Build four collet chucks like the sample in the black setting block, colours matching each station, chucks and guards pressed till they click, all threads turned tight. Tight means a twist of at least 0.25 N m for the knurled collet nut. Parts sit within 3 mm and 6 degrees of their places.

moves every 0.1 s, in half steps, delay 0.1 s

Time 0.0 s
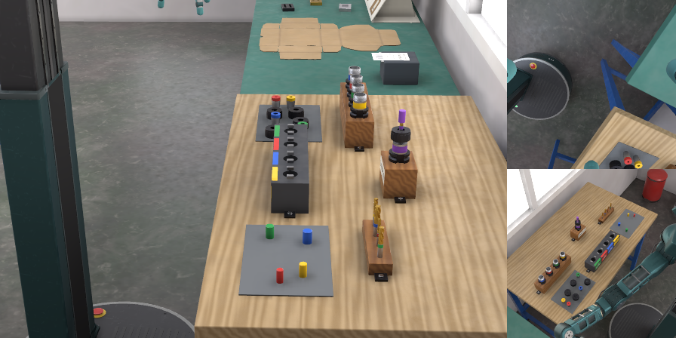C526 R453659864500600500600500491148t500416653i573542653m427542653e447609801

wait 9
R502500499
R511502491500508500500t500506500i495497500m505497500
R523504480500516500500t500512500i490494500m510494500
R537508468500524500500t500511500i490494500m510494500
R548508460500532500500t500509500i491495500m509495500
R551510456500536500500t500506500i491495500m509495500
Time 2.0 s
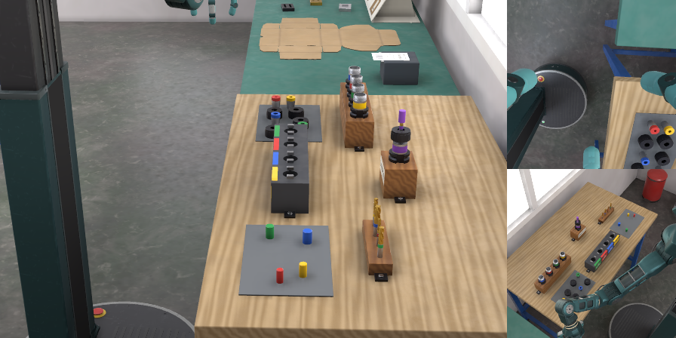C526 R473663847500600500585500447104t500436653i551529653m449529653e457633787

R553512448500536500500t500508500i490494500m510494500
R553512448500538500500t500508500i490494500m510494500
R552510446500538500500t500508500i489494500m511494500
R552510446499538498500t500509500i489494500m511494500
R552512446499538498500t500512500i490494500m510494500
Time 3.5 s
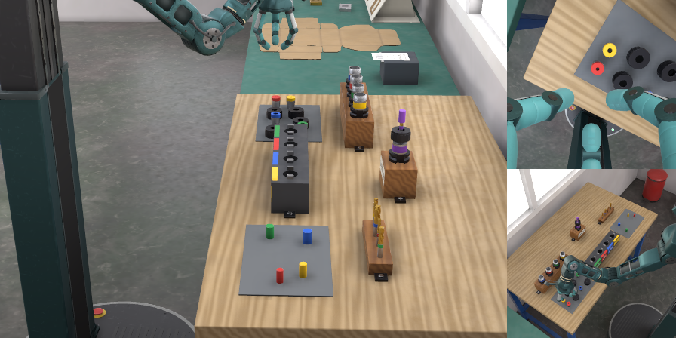C526 R516672802500600500493500400039t500471652i523513651m477513651e469651755

R545510441500538500500
R545510441499538498500
R544512439499538498500
R544512439500536500500
R544510439500536500500
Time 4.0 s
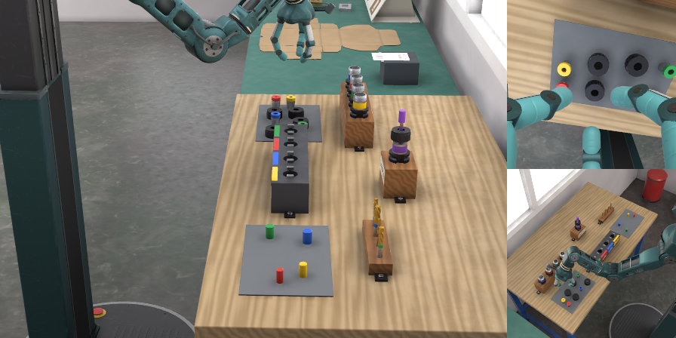C526 R529675786500600500458500409043t500470652i526515652m474515652e471653747

R541508441499536498500
R536508446499534498500
R529508457500526500500
R520504471500518500500
R510502485
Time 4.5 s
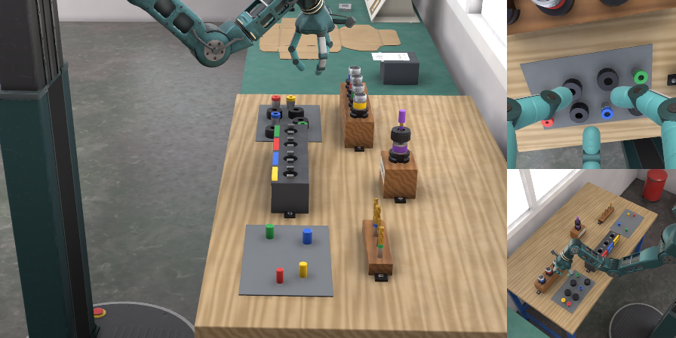C526 R539678771500600501432500426043t500470652i526515652m474515652e473654741

hold
hold
hold
R500496500
R500484500e498484501
R500466500e498466501
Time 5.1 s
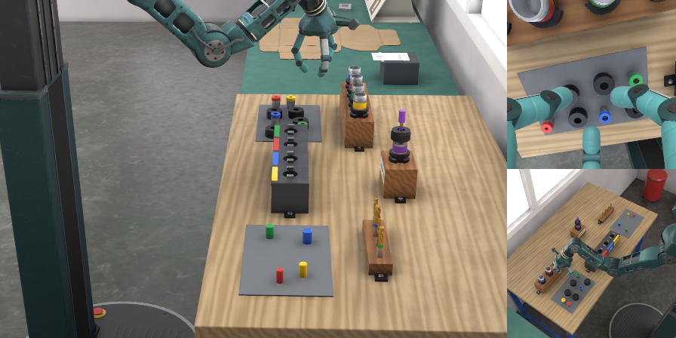C526 R540678770500600500430500429043t500470652i526515652m474515652e474653740

R500452500e501456502
R497450499e504456503
R500452500e501458502
R500460500e500458500
R500466500e497460499
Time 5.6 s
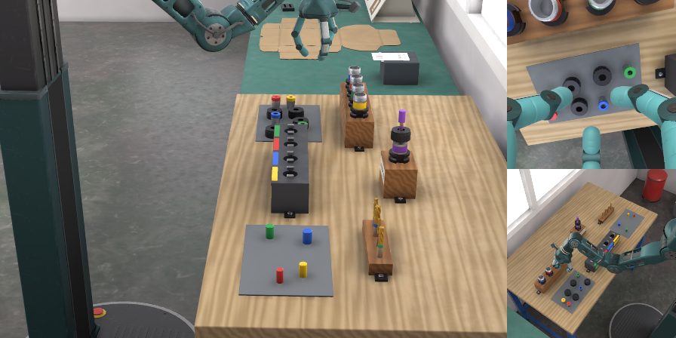C526 R540666770500600500430500429043t500470652i526515652m474515652e474643740

R500476500e495466498
hold
hold
hold
hold
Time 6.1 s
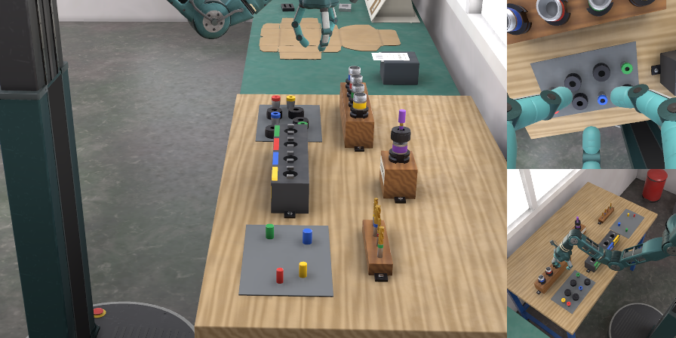C526 R540661770500600500430500429043t500470652i526515652m474515652e473636740

hold
R511506487499502498500
R525518470497504499500
R538530454498508501500
R550538442500508500500
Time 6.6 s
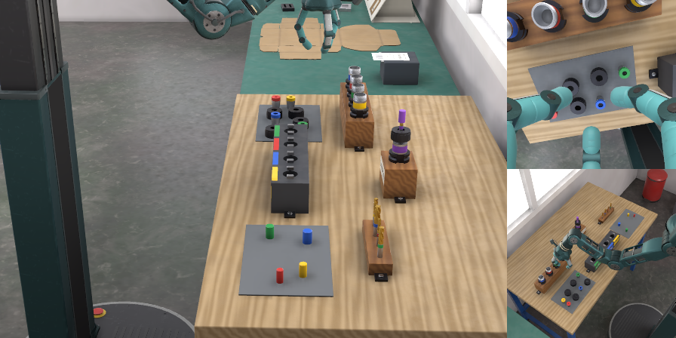C526 R543663767500600499429500430043t500470652i526515652m474515652e474636739

R559546433502510499500
R561546432500510500500
R557544434499508498500
R552540441501508497500
R540532453501508497500
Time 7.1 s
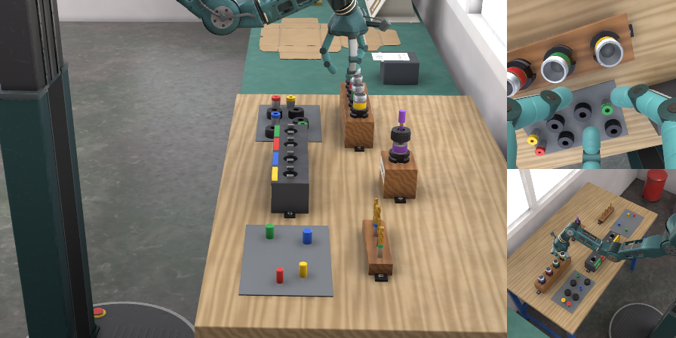C526 R558674750499600500423499436043t500470652i526515652m474515652e481631731

R527520467
R515510485499502498500
R504502495
hold
R500500500
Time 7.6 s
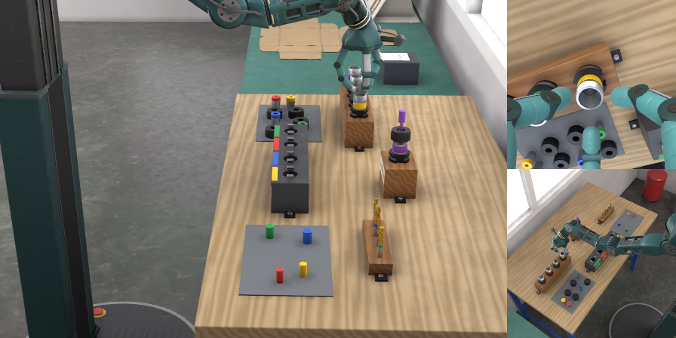C526 R565679742500600500420500439043t500470652i526515652m474515652e485626727

hold
hold
R501506502
R502514504
R502534504
R501550502t500502500i498499500m502499500
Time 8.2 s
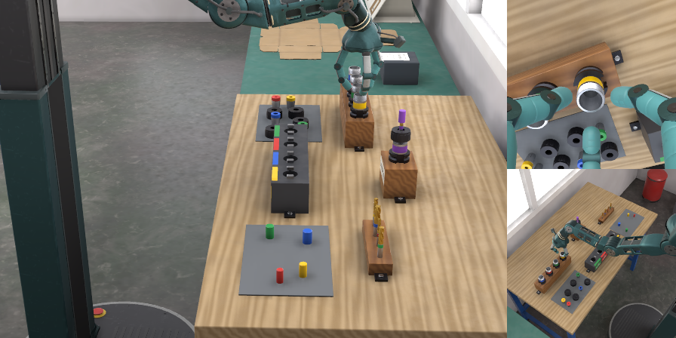C526 R565681742500600500420500439043t500470652i526515652m474515652e485626728

R499544498t500504500i496498500m504498500
R501526497t500504500
R502512499t500504500i496498500m504498500
Rt500504500i496498500m504498500
Rt500504500i496498500m504498500
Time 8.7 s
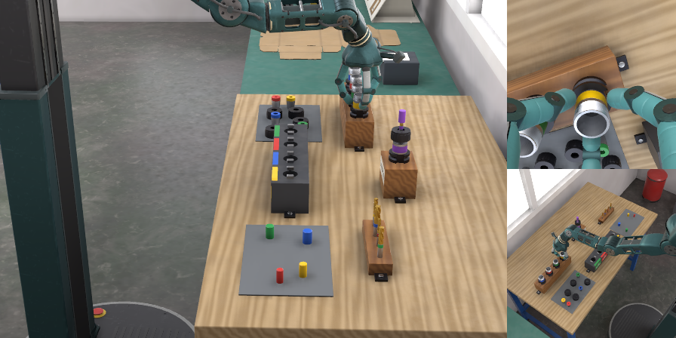C526 R565690742500600500420500440035t500475652i522513652m478513652e486625728

R498500501t500504500i496497500m504497500
Rt500504500i498499500m500500499
Rt500506498i491495496m509495496
Rt500519491i475486485m525486485
Rt500530481i463479470m538478471
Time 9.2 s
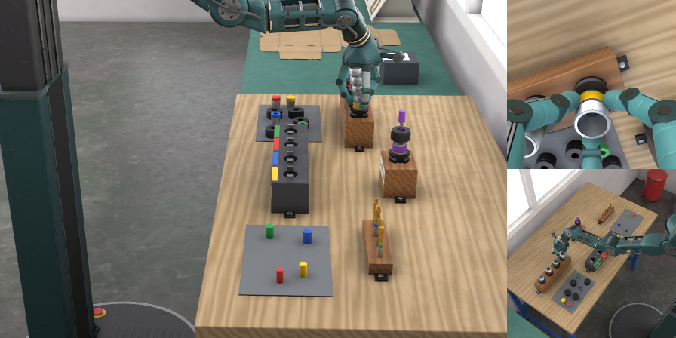C526 R565690743500600500420500440027t500479652i519511653m481511652e486625728

R500496500t500533478i460477465m540477466
R500480500t500532479i461477466
R500456500m539478467
R502426499
R499404498t500531480
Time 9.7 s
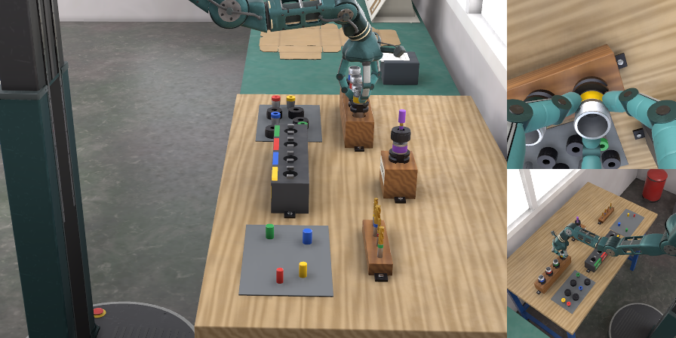C526 R565685743500600500420500439024t500481651i518510652m482510652e485626728

R495400491
R488410479
R475430454501500502500
R461448433
R451472415
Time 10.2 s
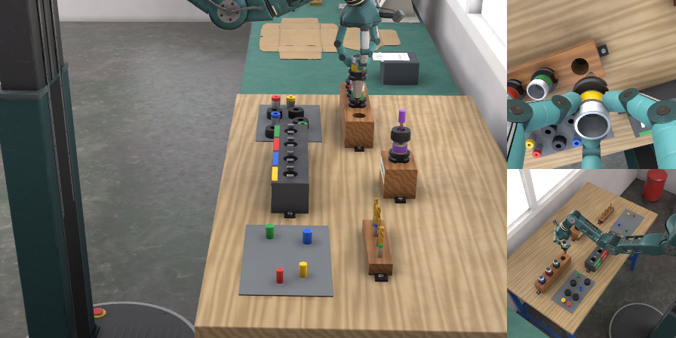C526 R562663736500600500420500439024t500481651i518510652m482510652e485626725

R449488407
R446500406
R446506406
R447510408
R447510408
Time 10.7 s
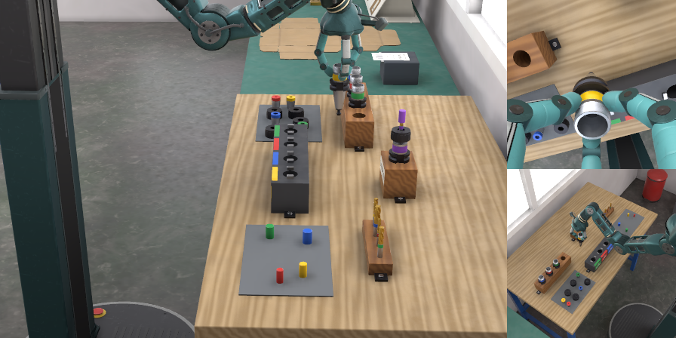C526 R548662711500600500420500439024t500481651i518510652m482510652e477634713

R446510406
R446510406
R447510408
R448508410
R448510410
